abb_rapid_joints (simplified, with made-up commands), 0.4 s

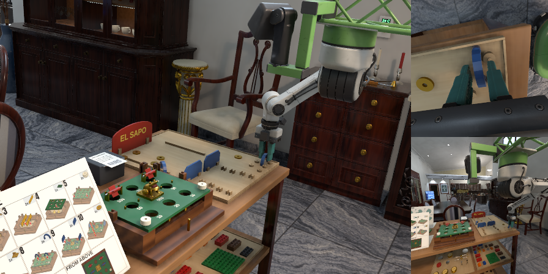R joints 86 96 -130 120 74 -53 -53, 648 -294 42, 0 0 -100, -100 0 0, 27. Torso joints 480. Base. Camera -2 1268 720, 48 -80 -35, -84 -54 8
MoveAbsJ [86.1,95.7,-129.9,119.6,73.6,-53.0,-52.8], v10, fine, tool0;
g_MoveTo 26.5;
Set_torso [480.2];
Set_base [0.0,0.0,0.0];

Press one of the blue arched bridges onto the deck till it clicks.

MoveAbsJ [86.1,95.7,-129.8,119.6,73.6,-53.0,-52.6], v10, fine, tool0;
g_MoveTo 0.0;
Set_base [-0.2,0.1,0.0];
